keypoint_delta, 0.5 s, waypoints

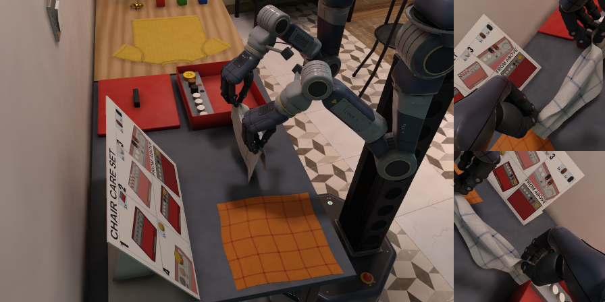R 50 704 959, 0 100 0, -84 0 -55, 0, tips 17 41 122, 23 56 126, 4 56 125, -12 50 122, -27 51 109. L 94 704 781, -1 100 0, 100 1 -7, 0, tips 13 -36 123, 20 -42 123, 3 -46 125, -13 -47 122, -28 -49 109. Base. Camera 1633, 2 69 73, 100 -3 0

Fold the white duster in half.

R500498500501500500501500500t501519491i498486494m500493497r500501500l500500500 L499499500502499500502499500t504479492i499509496m502505497r500500500l500499500 B500500500
